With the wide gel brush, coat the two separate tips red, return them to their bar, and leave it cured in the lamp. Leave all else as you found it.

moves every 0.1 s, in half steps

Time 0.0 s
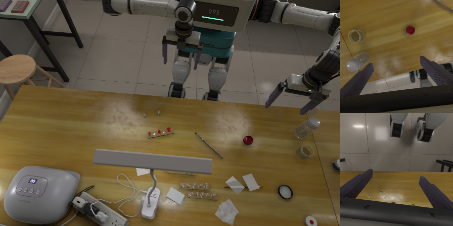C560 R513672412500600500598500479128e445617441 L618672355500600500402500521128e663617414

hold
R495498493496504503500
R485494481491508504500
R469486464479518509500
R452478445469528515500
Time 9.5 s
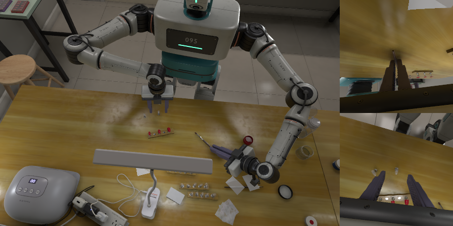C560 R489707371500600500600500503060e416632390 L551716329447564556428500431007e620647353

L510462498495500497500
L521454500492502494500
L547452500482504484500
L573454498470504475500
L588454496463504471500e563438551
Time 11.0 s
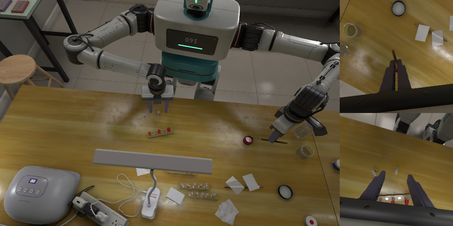C560 R489707371501600500600499503060e416632390 L603681325505600492419500441007e651626384

hold
hold
hold
hold
R500510504500500500483 L499512502
R500520509500500500468 L498526504
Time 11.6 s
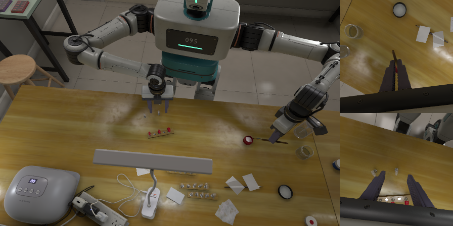C560 R489709371500600501600500503060e416632390 L604683326506599492419500441007e652626384

R499532511500498500500 L497534505502500501500
R498540508 L496538507
R499538506 L495534506e503502504
R501530503 L494528508
R500522500 L493524510
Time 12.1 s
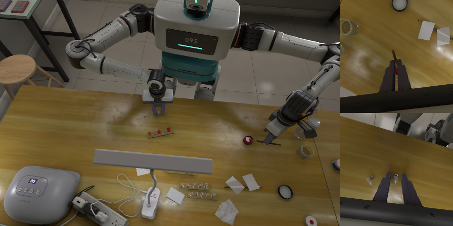C560 R489718373500600501600500504028e416637390 L602692328506600492419500441007e652628385

R498516499500500500483 L494520508
R500508500 L497510505
L499504502
hold
R503502499500500500497
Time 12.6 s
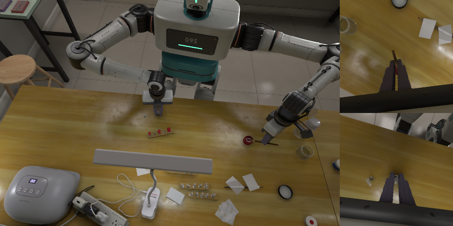C560 R488719373500600500600500504012e416638390 L602694328505600492419500441007e653629385

hold
L501498498
R500502500 L504490497
L505478494
L506468489
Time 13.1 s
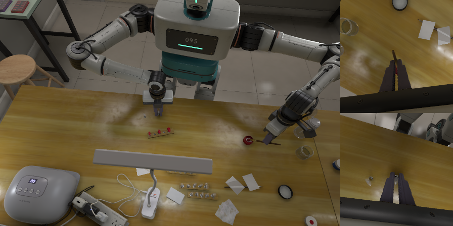C560 R489719373500600500600500504011e417638390 L602691327505600492419500441007e653629385

L499464488502502501500
L474476498505502503500
L443492506509500505500
R500498500500494500500 L417506515510500507500e467472460
R500496500500484500500 L402512519512500511500e462476455
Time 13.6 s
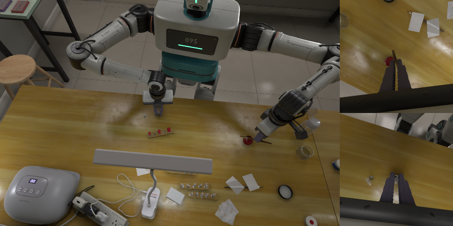C560 R489719373500600500600500507011e417638390 L589688329501600499419501442007e647623378

R500494500500470500500 L397510520514500512500e456484450
R500498500500458500500 L396512522514500512500e452486450
R500500500501454498500 L396512522512500511500e450488453
R500500500501454498500 L396510522512500511500e447492454
R500498500498458499500 L396512522514500512500e445496455
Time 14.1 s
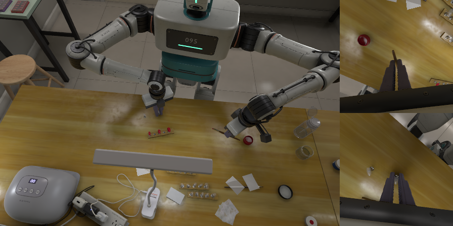C560 R489719373500600501589499545011e416638390 L560691335492599512419501442007e633619364

R500500500498464499500 L397512520514498512500e441498458
R500504500500476500500 L398510521514500512500e440504459
R500506500500488500500 L398510521512500511500e436506462
R500506500 L397510520512500511500e437512465
L397510520514500512500e434516467
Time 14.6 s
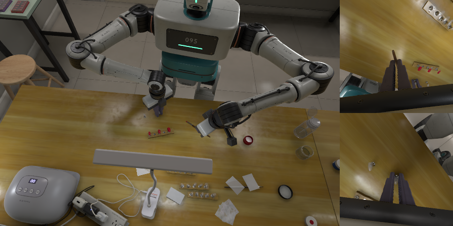C560 R489719373501600500581500559011e416638390 L531694342483595526419501442007e614620353

R500502500 L397510520514500512500e433518472
L398510521512500511500e432520475
L413510520511500510500e438518481
L429510519507498508500
L455512517503498506500
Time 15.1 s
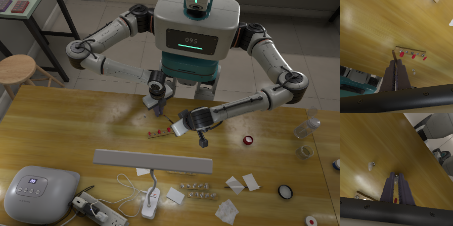C560 R489719373500600500581500559011e416638390 L508697348475590535419500442007e596625347

L476512515
L493508510
hold
hold
hold
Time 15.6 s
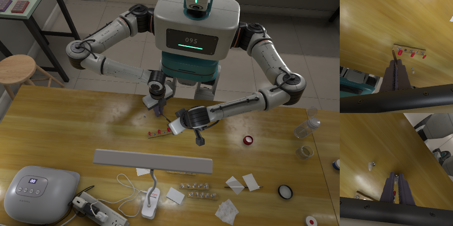C560 R489719373500600500581500559011e416638390 L506698349474590535419499441007e595626347

L495502506
L489504512499500497500
L485504519497500496500
L484506521495500497500
L489508517
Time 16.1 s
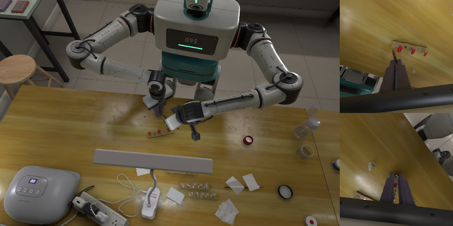C560 R489719373500600500581500559011e416638390 L503699354476591533419500441007e592625347

L493506510
L496506507
L497504505
L495504504
L495502504
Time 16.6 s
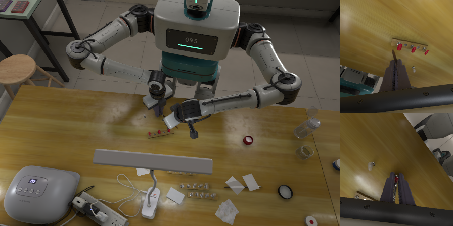C560 R489719373500600500581500559011e416638390 L501700355476591533419500441007e591626347

L500502500
L503500495
L506500492
L507500490
L507500490
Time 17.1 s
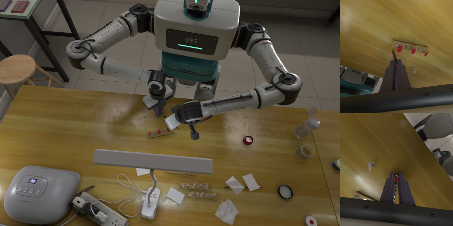C560 R489719373500600500581500559011e416638390 L503700354475591533419500441007e592626347

L507502490
L506502492
L506502492
L506504492
L507502490
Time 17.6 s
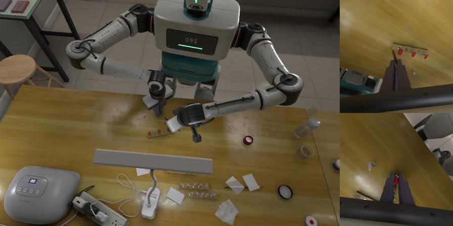C560 R489719373500600500581500559011e416638390 L504701352476591533419500441007e593627347

L506494492
L503488495
L505486494504500502500
L510490489505500503500
L508496493505500503500
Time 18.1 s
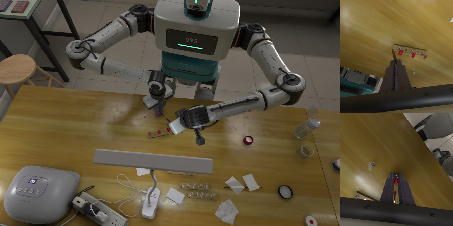C560 R489719373500600500581500559011e416638390 L506698349475590535419500441007e595627347

hold
hold
hold
L505494491
R500500500 L514486482
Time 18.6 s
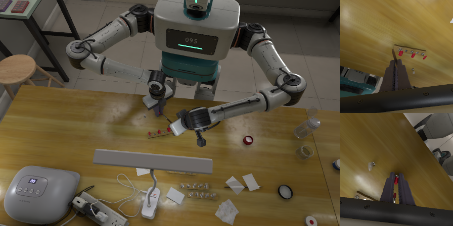C560 R489719373501600500581500559011e416638390 L507697348474590536419500441007e595627347

R500490500 L530476468498502499500e515482506
R499476497500504500500 L548470460494506499500
R497466492500516500500 L572474461487512500500
R499462484502532501500 L592482471480520499500
R498466478502544501500 L601486476480522496500
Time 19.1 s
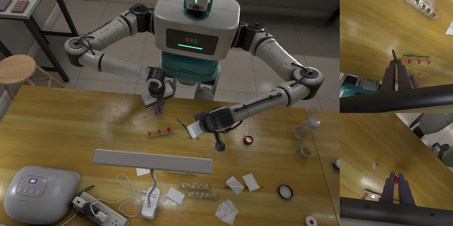C560 R488711370500600500590500544011e416634390 L526691339478594528413494451007e607623350

R498472474500552500500e503480499 L602488477478524495500e569482532
R496478473500556500500e508480497 L602486477478524495500
R497480471500554500500 L604484478479524493500
R497484471500554500500 L602486477481524492500
R496486473499554502500 L600488478481524492500
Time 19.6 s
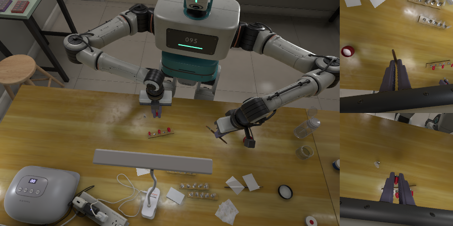C560 R487706363500600500600500493011e417630390 L554687332487598512404490474007e627620360

R496488473499554502500 L602486477480524492500
R497490471500556500500 L602484477481524490500
R497494471500556500500 L601484476481524490500e551504549
R496498473500554500500 L600486478481524490500
R496500473500554500500e506492497 L593486481483522489500
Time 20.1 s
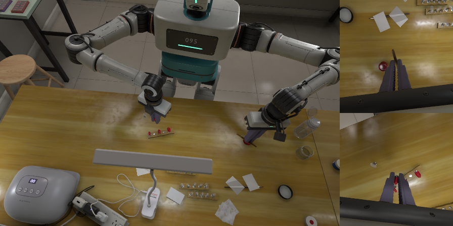C560 R486704355500600500582500443011e419630389 L582683325495600495400495498007e643623373

R499502472500554500500 L580488481487518491500
R499504472500554500500 L555492486490512493500
R496508473499556502500 L533494493494508495500
R494512472499556502500 L515496497
R496512473498552499500
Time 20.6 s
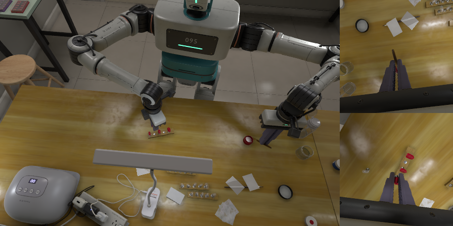C560 R485706348500600500542500409011e422629387 L593681322499599488400500508007e649626380

R498512478498542499500
R499510486500532500500
R499506493500518500500
hold
R500500500
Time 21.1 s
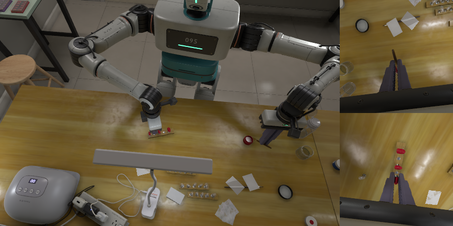C560 R485708345500600500523500403011e422630386 L593681322499599488400500507007e649626380

hold
hold
R500510500500498500500
R500524500
R500534500
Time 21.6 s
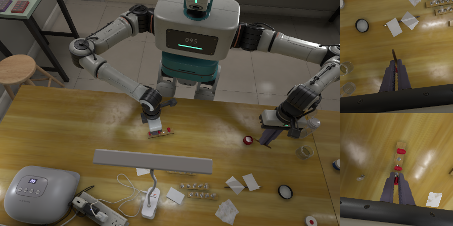C560 R485711345500600500524500403011e422632386 L593681322499599488400500507007e649626380

R500536500
R500528500
R501518498500500500513
R500508500
hold
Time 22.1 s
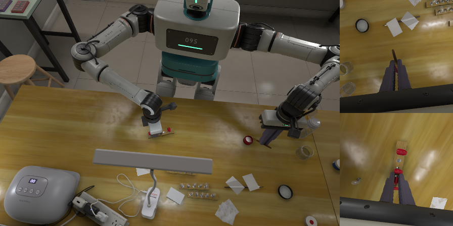C560 R485717345500600500524500403011e423635385 L593681322499599488400500507007e649626380

hold
hold
hold
hold
R500490500
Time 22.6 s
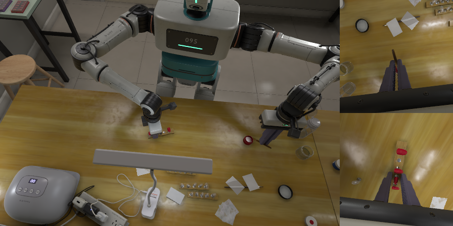C560 R485716345500600500524500403024e423635385 L593681322499599488400500507007e649626380

R500476500
R500458500500498500500e501472503
R499448502500492500536
R494464511500474500500
R490488519500456500500
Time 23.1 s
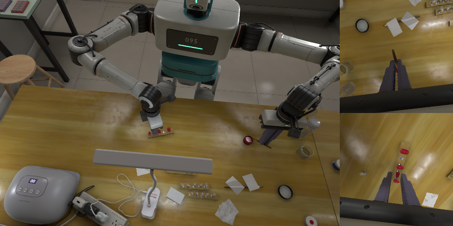C560 R484707346500600500537500407033e422629386 L593681322499599488400500507007e649626380

R487500520500450500500
R489502521500448500500
R489502521500446500500
R487502520502448501500
R487502520502448501500
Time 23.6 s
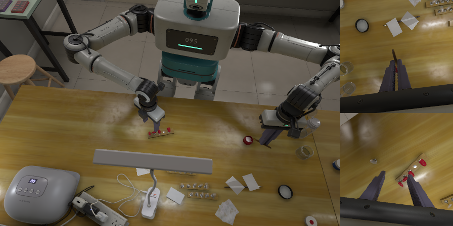C560 R481707352500600500578500437060e417630390 L593681322499599488400500507007e649626380

R489502521501448498500
R489500521501448498500
R489500521500448500500e486496513
R490502519500448500500e489492512
R488502519500448500500e486502513
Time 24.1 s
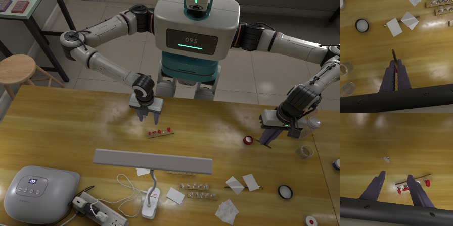C560 R478707358500600500598500483060e413630394 L593681323499599489400500507007e649626380

R487502520500448500500e489504512
R489502521500448500500
R489502521500446500500
R487502520500446500500
R487502520500448500500
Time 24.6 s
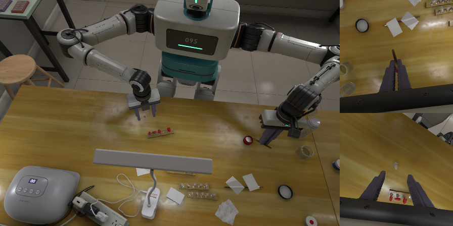C560 R474708364500600500594500533060e409632398 L593681322499599488400500507007e649626380

R489500521500450500500
R492500516500460500500
R494500511500472500500
R497502505502486501500
R499502502502496501500
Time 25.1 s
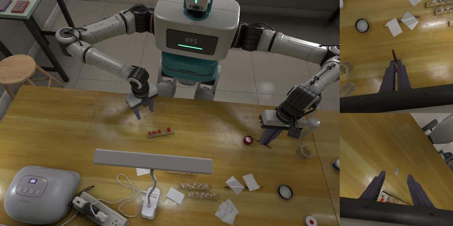C560 R473708367500600500582500558060e406633401 L593681322499599488400500507007e649626380

hold
hold
R497508505500502500482 L500512500
R495516509500502500468 L501526503
R496530507500502500500 L500534504
